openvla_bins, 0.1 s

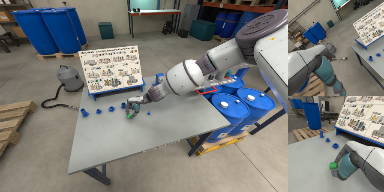R -95 126 742, -32 88 36, -73 -47 50, 11, tips 21 35 153, 24 77 154, 9 55 80. L -649 -31 341, 0 72 70, 25 68 -69, 119, tips 21 14 152, 30 -130 154, 6 -130 154. Base. Head -14 44. Camera 648, 0 -72 -69

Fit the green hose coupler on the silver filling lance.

128 127 127 132 133 124 0 128 128 128 128 128 128 128 128 128 128 128 128 128 128 128 255 128 128 128 128 128 128 128 128 128 128 128 128 128 128
